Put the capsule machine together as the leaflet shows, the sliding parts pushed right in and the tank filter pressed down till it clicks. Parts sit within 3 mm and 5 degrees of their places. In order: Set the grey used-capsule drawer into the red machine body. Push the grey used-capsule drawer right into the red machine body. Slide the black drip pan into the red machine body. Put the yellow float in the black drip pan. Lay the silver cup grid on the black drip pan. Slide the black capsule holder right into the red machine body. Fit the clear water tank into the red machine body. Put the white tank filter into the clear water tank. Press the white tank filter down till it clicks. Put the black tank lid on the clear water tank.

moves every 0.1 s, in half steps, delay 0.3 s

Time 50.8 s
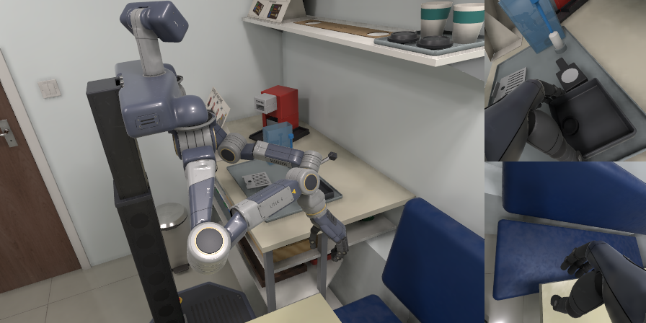C528 R542675438475597503594525475044t515517624i521576626m504577625r488577622l473579609e469626393 L549695542520598508535500406096t515518621i521394624m504395625r488395622l472402605e477641543

Lt500474506i500513504m500506501
Lm500507501r500504501
L497502502r500504501
hold
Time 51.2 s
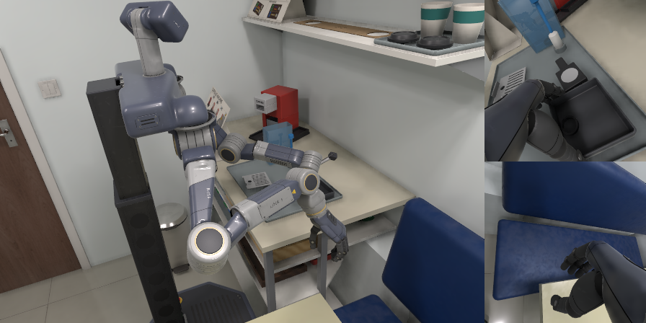C528 R542675438475597503594525475044t515517624i521576626m504577625r488577622l473579609e469626393 L549695542520598507535500406096t515516622i521393624m504394625r487395621l472402605e477641543

Lt499476505
hold
L497496502
L498484501
L499472503
L499466503
L499468503
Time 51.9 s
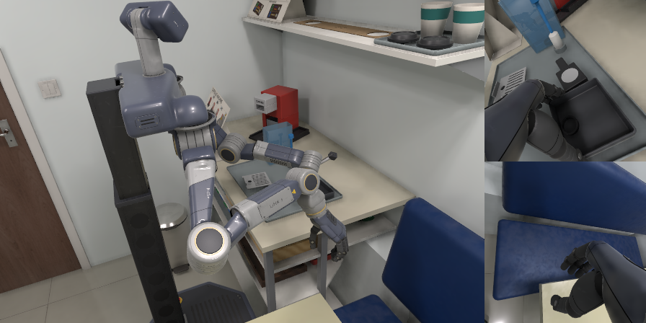C528 R542675438475597503594525475044t515517624i521576626m504577625r488577622l473579609e469626393 L549695542520598507535500406096t515516622i521394624m504395625r487395622l472402605e477642543

L502472503
L502482503
hold
L497496499
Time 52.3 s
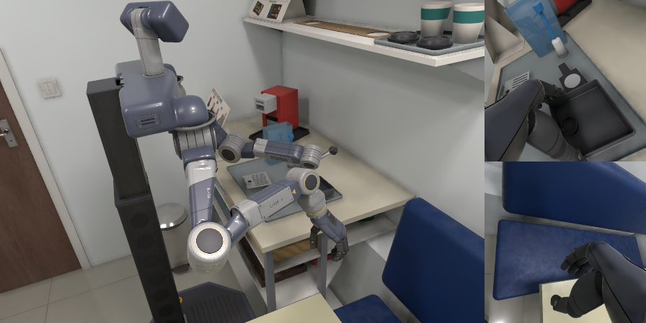C528 R542675438475597503594525475044t515517624i521576626m504577625r488577622l473579609e469626393 L549688542519598507535500406096t515516622i521394624m504395625r487395622l472402605e478641543

hold
hold
hold
L507480514
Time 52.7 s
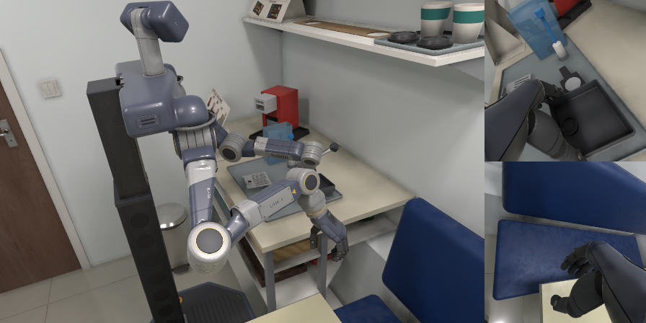C528 R542675438475597503594525475044t515517624i521576626m504577625r488577622l473579609e469626393 L550687542519598507535500406096t515516622i521394624m504395625r487395622l472402605e478640543

L518460531500498500500
L525446553
L527442573498498501500
L526440586
L519442590
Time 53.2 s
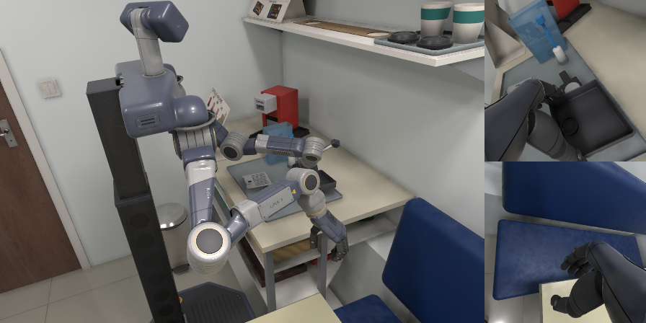C528 R542675438475597503594525475044t515517624i521576626m504577625r488577622l473579609e469626393 L553681547519598507536500407096t515516622i521394624m504395625r487395622l472402605e481638546

L513444592
L511442593500498500500e515478552
L506444592t499477505i499513503m501507501
L501446593
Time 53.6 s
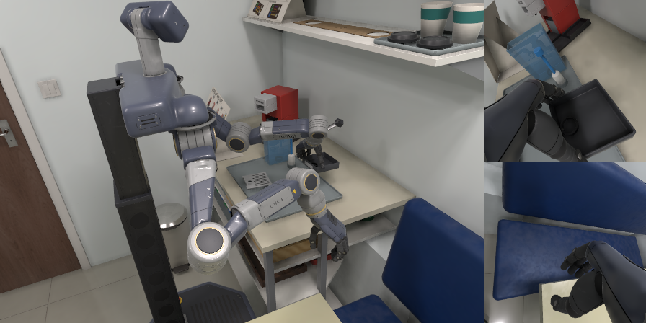C528 R542675438475597503594525475044t515517624i521576626m504577625r488577622l473579609e469626393 L558669565518598507536499407096t515516622i521394624m504395625r487395622l472402605e485634555

L494448593500498500500
L491450592
L489454591
L485454589501498502500
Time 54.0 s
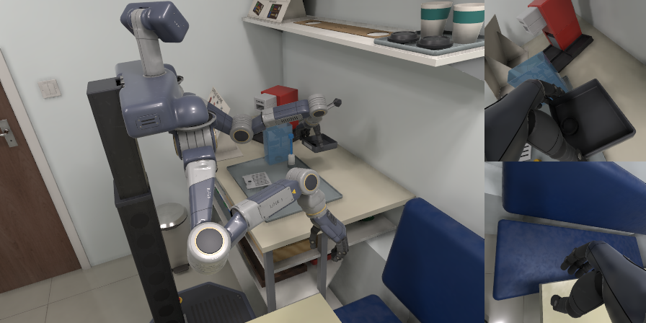C528 R542675438475597503594525475044t515517624i521576626m504577625r488577622l473579609e469626393 L560657586518598506537499407096t515516622i521395624m504395625r487395622l472402605e487630567

L480458590
L475462593502498499500
L467466596502498499500
L460472596502498499500
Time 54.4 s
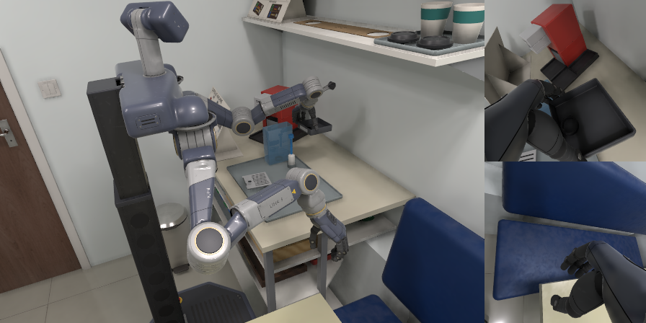C528 R542675438475597503594525475044t515517624i521576626m504577625r488577622l473579609e469626393 L558647606517598507539500408096t515516622i521395624m504395625r487395622l472402605e487626576

L451480592502498499500
L443490591502496499500
L435502586502496499500
L430512580503496498500e453530541
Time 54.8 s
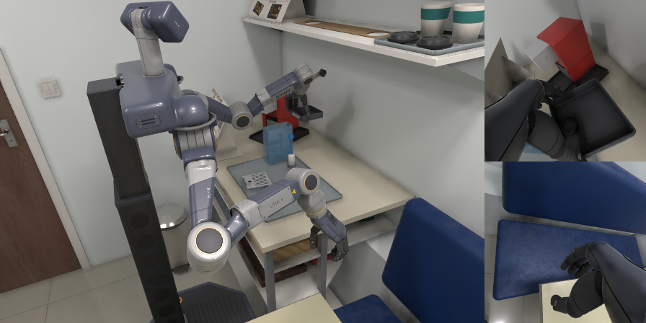C528 R542675438475597503594525475044t515517624i521576626m504577625r488577622l473579609e469626393 L552641624517598507540500408096t515516622i521395624m504395625r487395622l472402605e484625584

L425528568503496498500
L422542559503496498500
L426560540503494498500
L432574521503490501500
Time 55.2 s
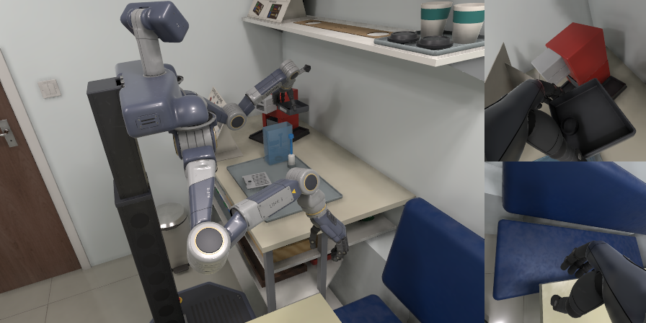C528 R542675438475597503594525475044t515517624i521576626m504577625r488577622l473579609e469626393 L537642645518598510542501409096t515516622i521395624m504395625r487395622l472402605e473633595

L442584507503488501500t500478505
L449588503502488499500
L446582516502486499500
L440572537502486499500
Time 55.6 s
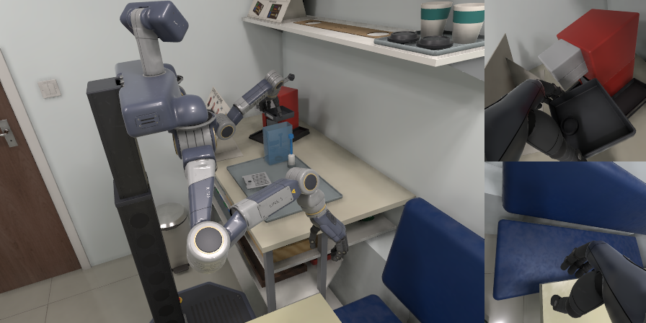C528 R542675438475597503594525475044t515517624i521576626m504577625r488577622l473579609e469626393 L522656653518598512547502412096t515516622i521395624m504395625r487395622l472402605e460646593

L439562557501486497500
L443554569499486496500
L453546570499486496500
L467540563501486497500e492490524
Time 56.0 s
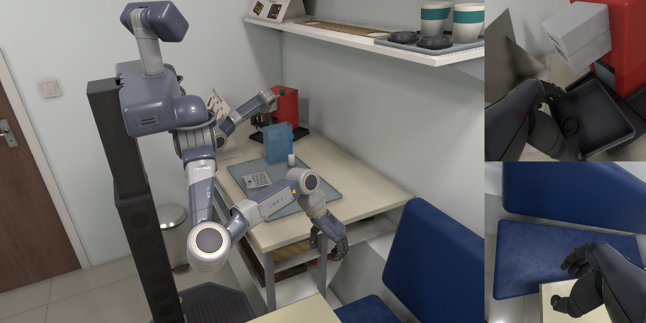C528 R542675438475597503594525475044t515517624i521576626m504577625r488577622l473579609e469626393 L510674659518597515556503417096t515516622i521395624m504395625r487395622l472402605e452653590

L484530549503490498500
L498520533502494499500
L503508515
hold
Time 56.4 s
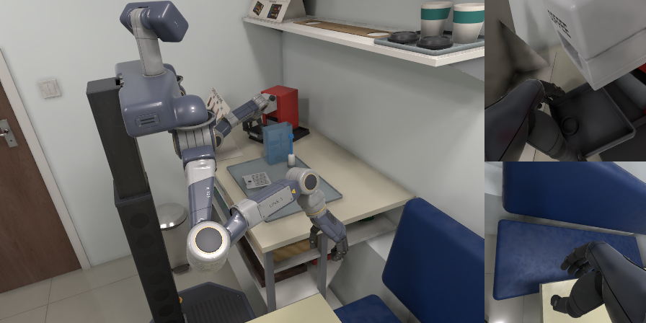C528 R542675438475597503594525475044t515517624i521576626m504577625r488577622l473579609e469626393 L501684674518597517564501423096t515516622i521395624m504395625r487395622l472402605e450651595

L497498499502500499500
L497498499
hold
L500500500498500501500
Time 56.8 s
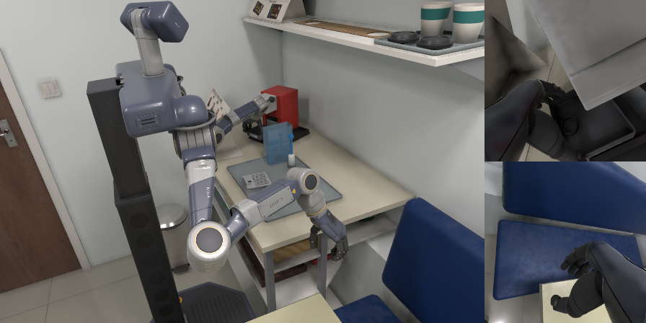C528 R542675438475597503594525475044t515517624i521576626m504577625r488577622l473579609e469626393 L502686677518597517566501425096t515516622i521395624m504395625r487395622l472402605e451650596

L498502501497500502500
L497502499495500503500
L497500499495498503500
L498500501497498502500
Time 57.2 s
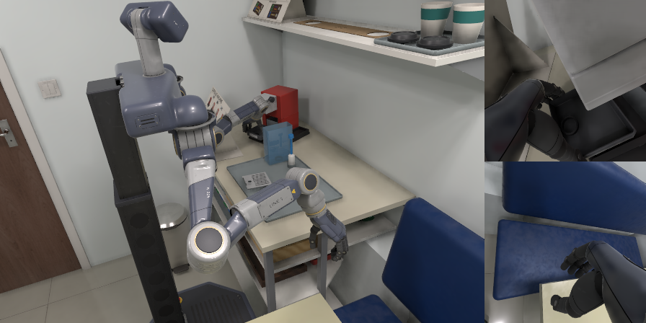C528 R542675438475597503594525475044t515517624i521576626m504577625r488577622l473579609e469626393 L502686677518597517566501425096t515516622i521395624m504395625r487395622l472402605e451649596

L498502501497500502500
L497506499
L497508499
L497508499
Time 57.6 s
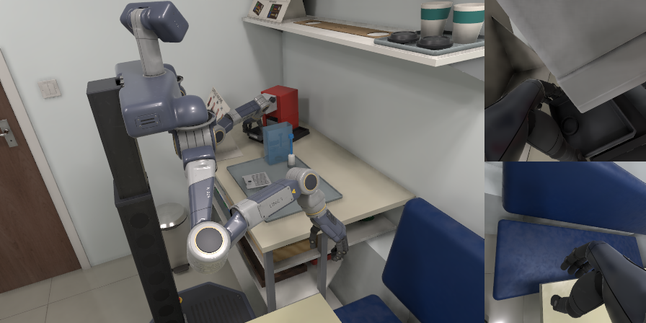C528 R542675438475597503594525475044t515517624i521576626m504577625r488577622l473579609e469626393 L502687677516598514566500425096t515516622i521395624m504395625r487395622l472402605e452648597

L497508499
L497508499
L499510498
L499510498t500479505
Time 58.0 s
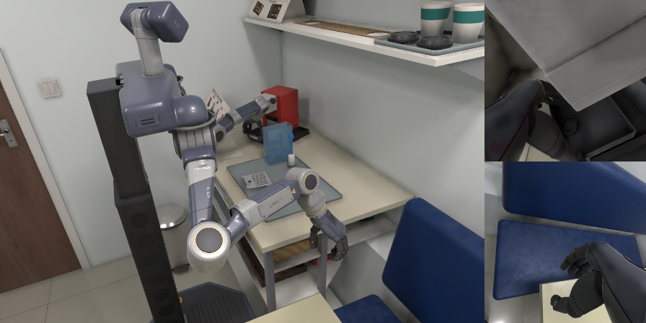C528 R542675438475597503594525475044t515517624i521576626m504577625r488577622l473579609e469626393 L501689677515598513566500425096t515516622i521395624m504395625r487395622l472402605e453648598

L497508499
hold
hold
hold
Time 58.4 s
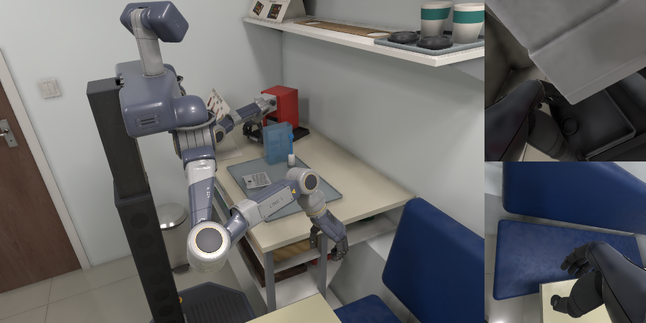C528 R542675438475597503594525475044t515517624i521576626m504577625r488577622l473579609e469626393 L501691677515598513566500425096t515516622i521395624m504395625r487395622l472402605e453648597

hold
hold
L499498498
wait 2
L499500498
hold
L500498500
L512498511
L523498521498500501500
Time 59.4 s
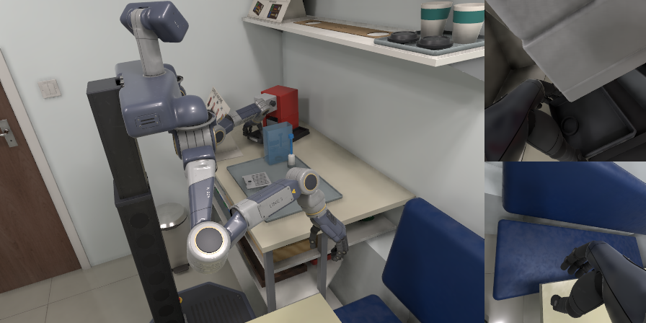C528 R542675438475597503594525475044t515517624i521576626m504577625r488577622l473579609e469626393 L501692677515598513566500425096t515516622i521395624m504395625r487395622l472402605e452648597

L524498522
L518498517
L513498513
L508498509
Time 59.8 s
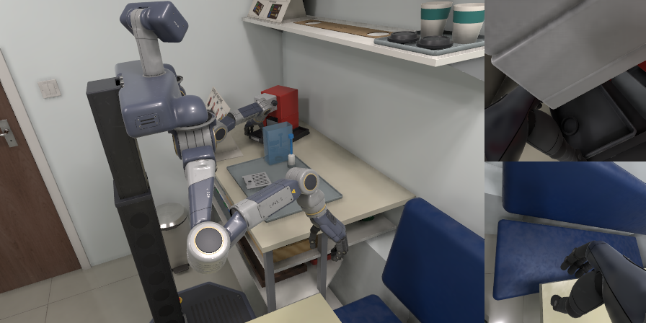C528 R542675438475597503594525475044t515517624i521576626m504577625r488577622l473579609e469626393 L505692680514598512566500425096t515516622i521395624m504395625r487395622l472402605e457643600

L503498505
hold
Lt502479505m500506501
L500498500
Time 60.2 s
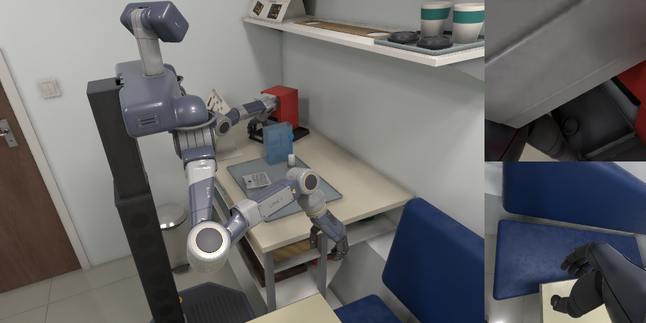C528 R542675438475597503594525475044t515517624i521576626m504577625r488577622l473579609e469626393 L508692682514598512566500425096t514516622i521395624m504395626r487395622l472402605e460639602

Lt502484505i500509503m500505501
Lt500495502i500503501m500502500r500501500l500499500
Lt500501500i500500499m500499500r500499500
Lt500503499i500495498m500498499r500497500l500498499
Lt500503498i500496498m501496498r500496499l500497499
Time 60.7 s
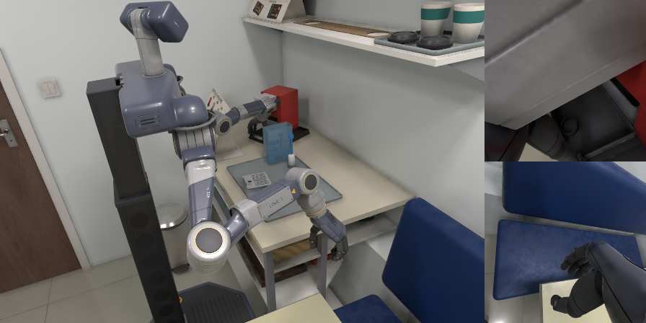C528 R542675438475597503594525475044t515517624i521576626m504577625r488577622l473579609e469626393 L508692682514598512566500425096t514516621i521394624m504395626r487395622l472402605e460639602

Lt500504498i501494497m500495498r500495498l500497498
Lt501506496i501491494m500491495r500493495l500489493
Lt501504497i501489493r500493495l500489493
Lt501502498r500494496
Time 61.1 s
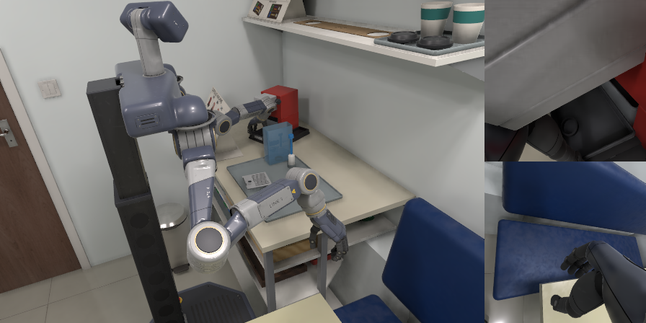C528 R542675438475597503594525475044t515517624i521576626m504577625r488577622l473579609e469626393 L508692683514598513566500425096t514521619i520393624m504392624r487392621l472399604e460639602

Li500498499l500496497
Lt500499500l499497497
Lt500498500
L496498498
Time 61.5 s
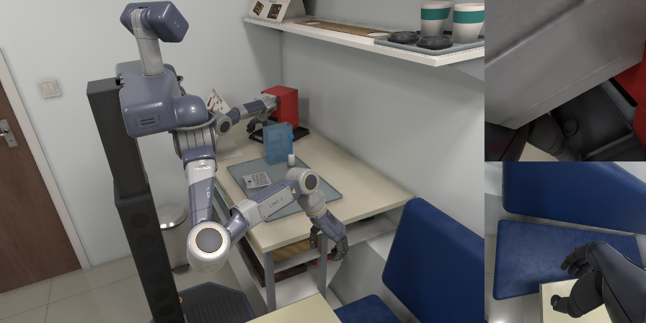C528 R542675438475597503594525475044t515517624i521576626m504577625r488577622l473579609e469626393 L508692683514598513566500425096t515525617i521383617m504384620r487384616l472389598e460639602

L489486491
L479474483
L473466477
L469462475
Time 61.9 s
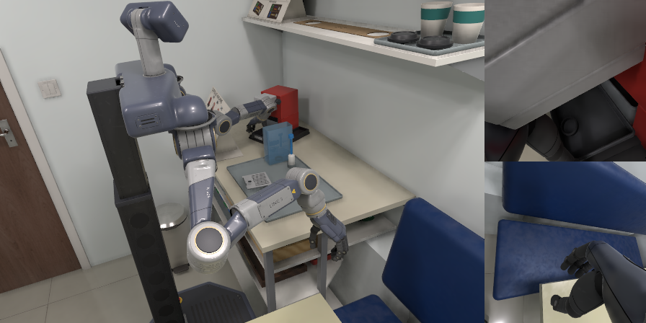C528 R542675438475597503594525475044t515517624i521576626m504577625r488577622l473579609e469626393 L508692682514598513566500425096t515522617i521384618m504384620r487383616l472389598e460639602

L467458472500502500500
L468458466500504500500
L470460462500506500500
L474466460499508503500
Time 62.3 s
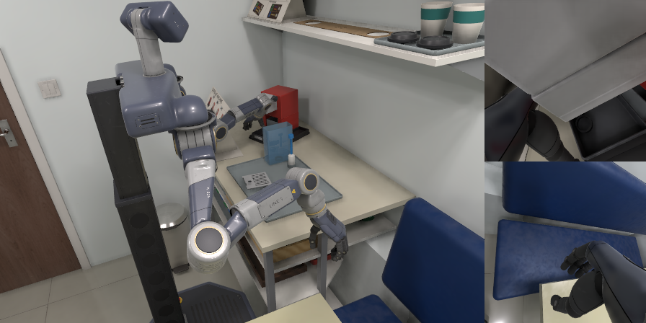C528 R542675438475597503594525475044t515517624i521576626m504577625r488577622l473579609e469626393 L502684677515598513566500425096t515522617i521384618m504384620r487383616l472389598e453648598

L482476466499508503500
L491486475498506501500
L494494487
hold
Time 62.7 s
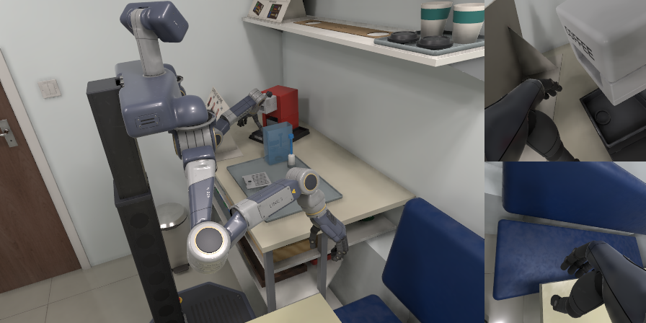C528 R542675438475597503594525475044t515517624i521576626m504577625r488577622l473579609e469626393 L496676669515598512562501421096t515522617i521384618m504384620r487383616l472389598e448653593

hold
hold
L499498498
Lm500501500
Lt500498502i498503502m500516502r500509503
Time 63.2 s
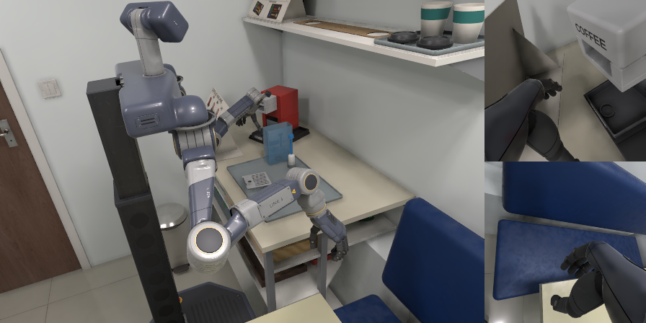C528 R542675438475597503594525475044t515517624i521576626m504577625r488577622l473579609e469626393 L495675667515598511560500420096t515522617i521384618m504384620r487383616l472389598e447653592

Lt500494504i496507504m500552490r500536502l501519508
Lt501491505i495509505m502566467r502571476l505553504
Lt501491504i496508503m502548458r503564457l507570477
Lt501495502m502521468r503536455l504548456
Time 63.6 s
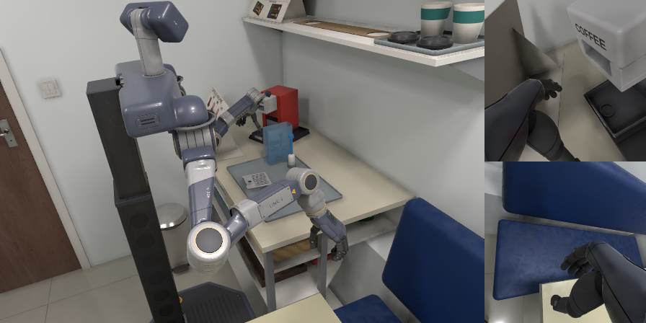C528 R542675438475597503594525475044t515517624i521576626m504577625r488577622l473579609e469626393 L496675666515598511560500420096t515521618i520385619m504395621r487389617l472389598e447653592

Lt500498501r501508475l503519463
Lm500502494l501501481
Lm500501496r500500494
Lr500500498l500500498
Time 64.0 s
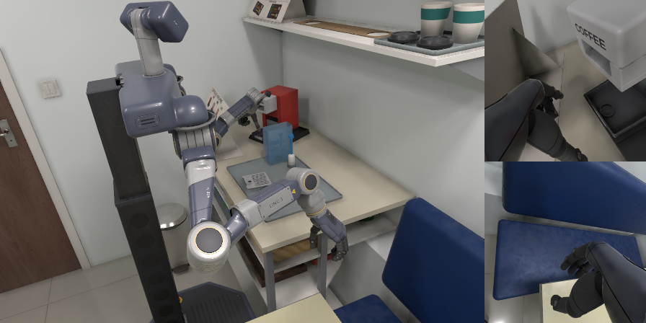C528 R542675438475597503594525475044t515517624i521576626m504577625r488577622l473579609e469626393 L496675666515598511560500420070t515512623i515398625m506456578r490460572l478461566e447653592

L497498495t500495501i500504500r500500496l500500498
L495494477500504500500t500488501i500511500l500500499
L492492455501508502500t500487501
L491490429499510503500t500487500
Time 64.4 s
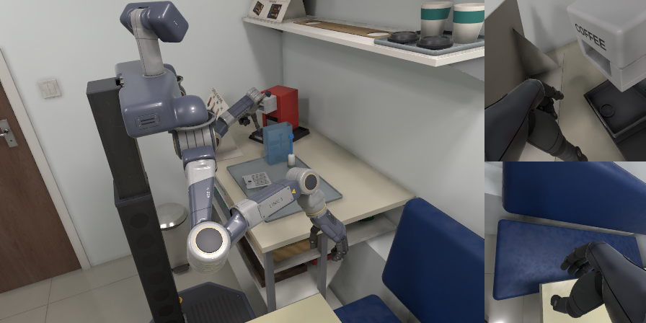C528 R542675438475597503594525475044t515517624i521576626m504577625r488577622l473579609e469626393 L496675666515598511560500420070t515512623i515399625m506457575r490460568l479461561e447653592

L494490411498514501500t500488500i500508499
L497492404497516502500t500487500i500512500
L503496402498516504500t500488500i500513500e476518463
L511498401498518501500t500499500i500502500e479516468
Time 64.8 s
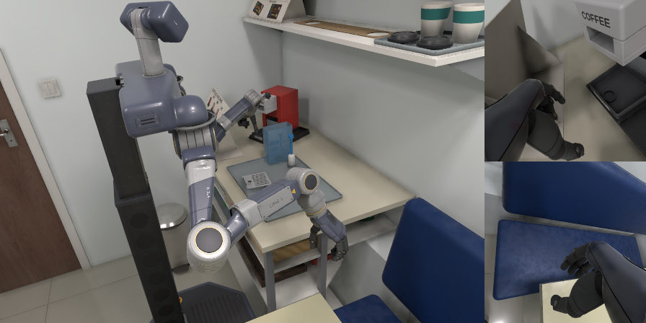C528 R542675438475597503594525475044t515517624i521576626m504577625r488577622l473579609e469626393 L494673654514598511555501417048t515496624i515410625m506457574r490460566l479461560e445657587

L520498403498520501500t500494500i500506500m500500499r500499499l500500499e485514469
L526498406498522501500t500499500i500504500m501500500r500499500l501500500
L532500407497522499500t500497500
L532502407499522498500t500499500i500502500
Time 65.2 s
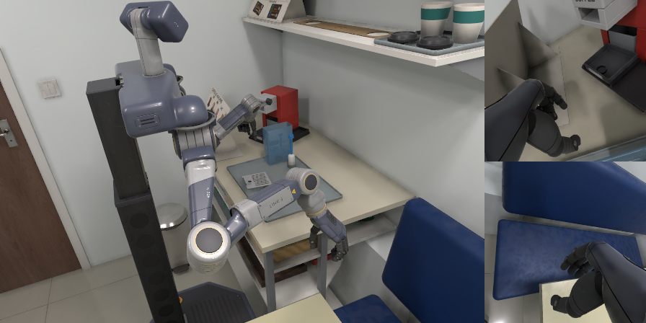C528 R542675438475597503594525475044t515517624i521576626m504577625r488577622l473579609e469626393 L496672633514599508544501410032t515486624i515421625m506457574r490460566l479461560e439662578

L530502408499522496500t500491499i500509499m500500498r500500499l500500499
L528502407499522491500t500497500i499500500m499500500r500501500l499500500
L531500410498520489500t500495499i500503499m499500500r500500499l500500499
L542498415497520492500t500502500i500495500r500500501l500500501
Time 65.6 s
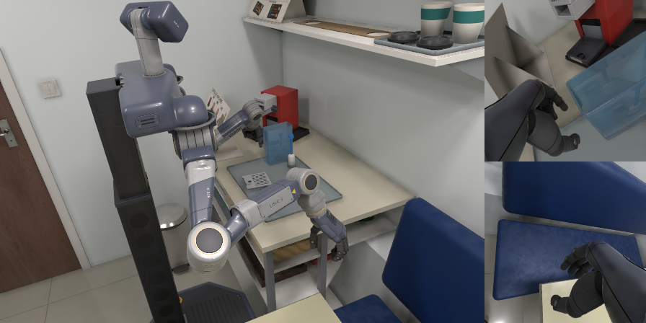C528 R542675438475597503594525475044t515517624i521576626m504577625r488577622l473579609e469626393 L504672609517599505526500403024t515481624i515428625m507457574r490460566l479461559e437664571

L551496421497522492500
L552498423499522491500
L544506421501522490500
L523520418501522487500
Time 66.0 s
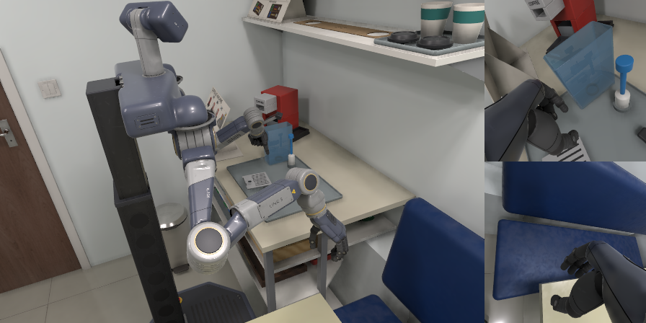C528 R542675438475597503594525475044t515517624i521576626m504577625r488577622l473579609e469626393 L512672592523597501512499401021t515479624i515428625m506457574r490460566l478461559e437665569

L501532418501522487500
L484536432499520488500
L479538449501516490500
L485536469500512493500
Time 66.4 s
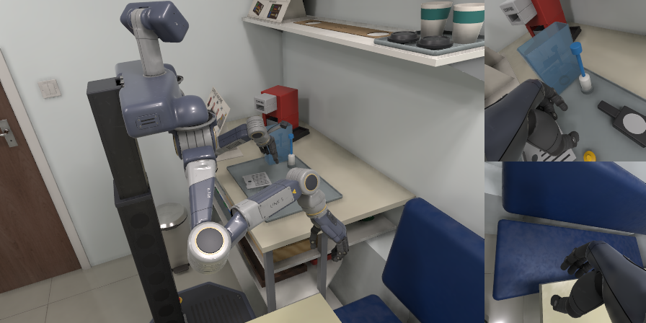C528 R543675438475597503594525475044t515517624i521576626m504577625r488577622l473579609e469626393 L520675573530595498495499400024t515480624i515426625m506457574r490460566l478461560e439664567

L493530486501508497500
L495516496
L497504499
hold
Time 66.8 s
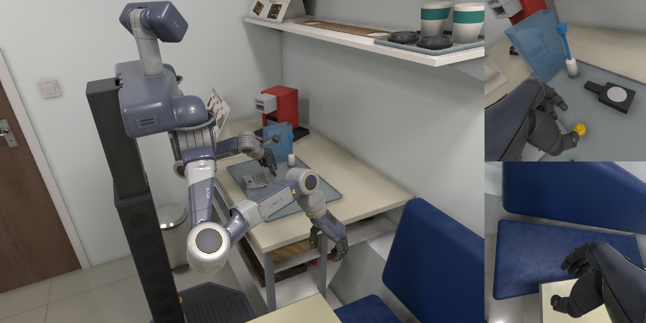C528 R542675438475597503594525475044t515517624i521576626m504577625r488577622l473579609e469626393 L517684563535593495484500401024t515480624i515426625m506457574r490460566l478461560e425667562

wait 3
L498500504
hold
hold
L498502501
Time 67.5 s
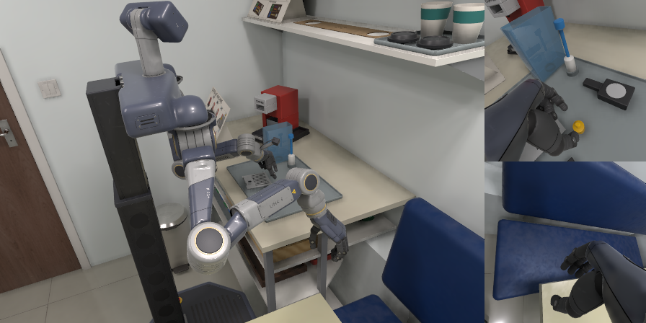C528 R542675438475597503594525475044t515517624i521576626m504577625r488577622l473579609e469626393 L517684563535593495483500401024t515480624i515426625m506457574r490460566l478461560e425667562

L501518502499500498500
L506536501
L506544501
L506544501
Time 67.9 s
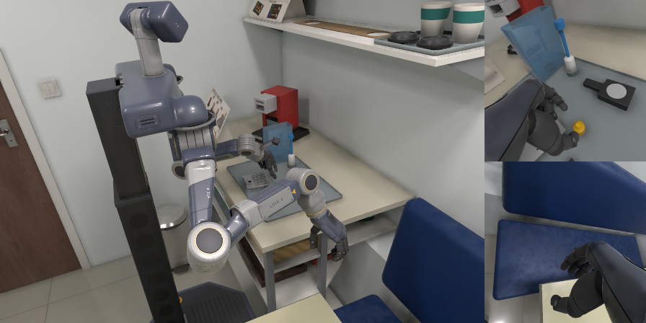C528 R542675438475597503594525475044t515517624i521576626m504577625r488577622l473579609e469626393 L517685563535593494483500401024t515480624i515426625m506457574r490460566l478461560e424667561

L506538501
L504530499
L500516500
hold
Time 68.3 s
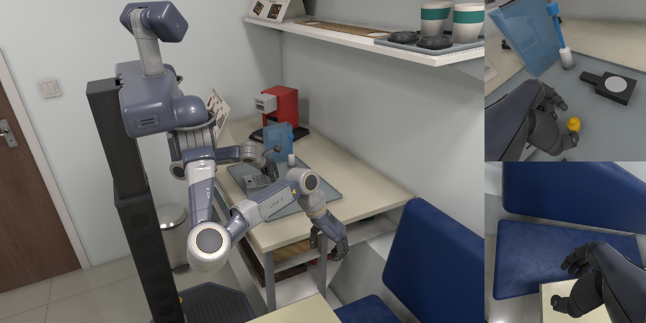C528 R542675438475597503594525475044t515517624i521576626m504577625r488577622l473579609e469626393 L519695563536593494483500401024t515480624i515426625m506457574r490460566l478461560e423667561

L498500501
hold
Lt500496500i500503500
Lt500495500
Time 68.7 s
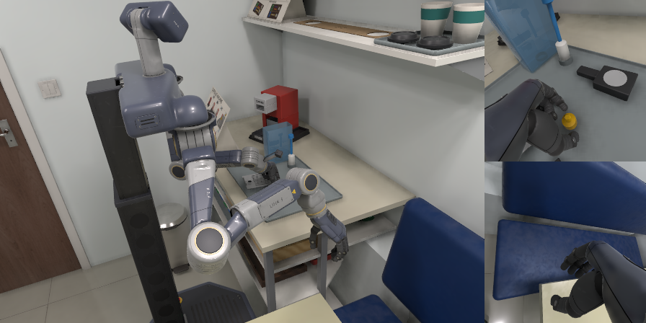C528 R542675438475597503594525475044t515517624i521576626m504577625r488577622l473579609e469626393 L520698563536593494483500401024t515480624i515426625m506457574r490460566l478461560e422667561

Li500503500
Lt500497500i500503500
Lt500497500i500503500
Li500503500
Lt499497500i499503500
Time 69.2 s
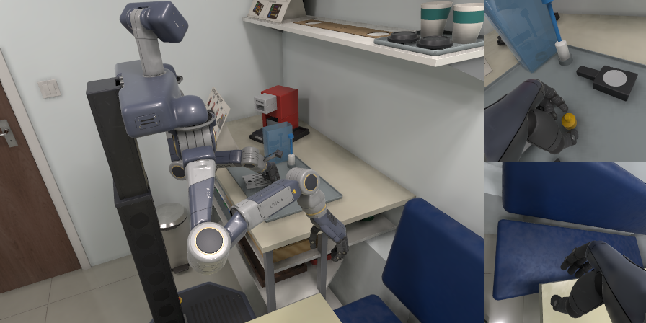C528 R542675438475597503594525475044t515517624i521576626m504577625r488577622l473579609e469626393 L520698563536593494483500401018t515475624i516428625m506457574r490460566l478461560e423667561

Lt499497500i499503500
Lt500497500i500504500
Lt500497500i500504500
Lt500497500i500504500
Lt500498499i500502499
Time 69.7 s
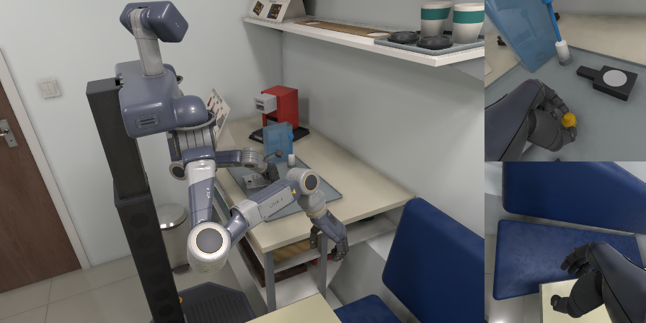C528 R542675438475597503594525475044t515517624i521576626m504577625r488577622l473579609e469626393 L520698563536593494483500401012t515471624i515432625m506457574r490460566l478461560e423667561

Lt501493498i501507498m500500498r500500498l501500498
Lt501488496i502512496m500500497r500500497
Lt502487497i502513497l501500497
Lt501488497m500500497r500500497l501500497
Lm500500497r500500497
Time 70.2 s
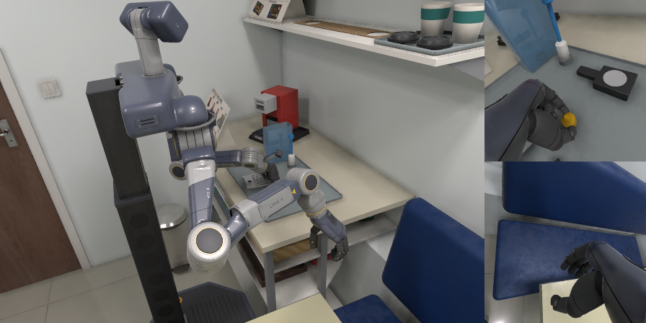C528 R542675438475597503594525475044t515517624i521576626m504577625r488577622l473579609e469626393 L520698563536593494483500401010t515470624i515434625m506457573r490460566l479461560e423667561

Lm500500497r500500497l500500498
Lm500500497r500500497l500500498
L498496501
L497484499m500500497r500499497l500499498
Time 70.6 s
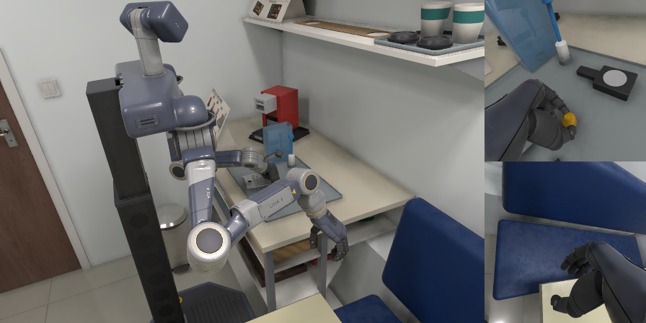C528 R542675438475597503594525475044t515517624i521576626m504577625r488577622l473579609e469626393 L520698563536593494483500401009t515469624i516435625m506457569r490460562l479461556e423667561

L496472501
L496466505500498500500m500499497r500499498l500499498
L497464507498496501500
L497468509498496501500r500499499l500499499
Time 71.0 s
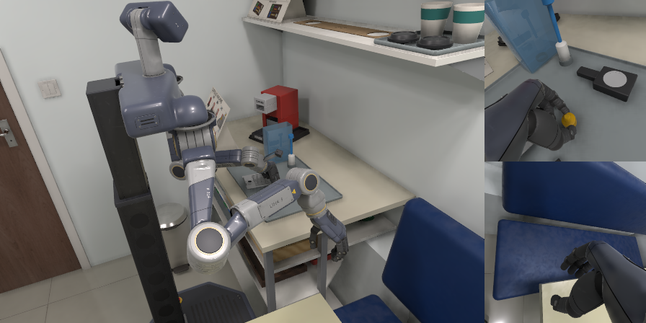C528 R542675438475597503594525475044t515517624i521576626m504577625r488577622l473579609e469626393 L520696563536593494483500401009t515469624i516435625m506457565r490460559l479460553e423667561

L495478511501496502500
L496488508
Lt502488496m500499499r499499499l500499499
hold
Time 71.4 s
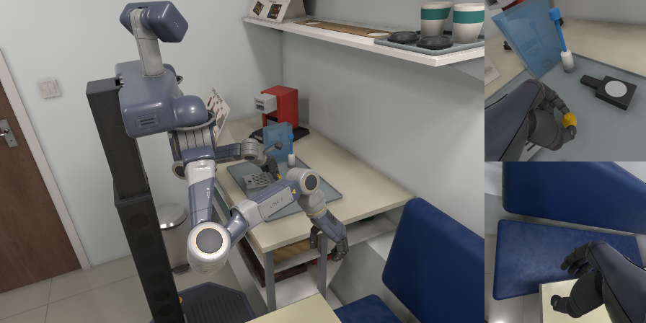C528 R542675438475597503594525475044t515517624i521576626m504577625r488577622l473579609e469626393 L519689564535593494485499401009t515469624i516435625m506456563r490459557l478459552e425667562

hold
L499478510499496498500
L501456523501492497500
L506436534503490498500e543494525
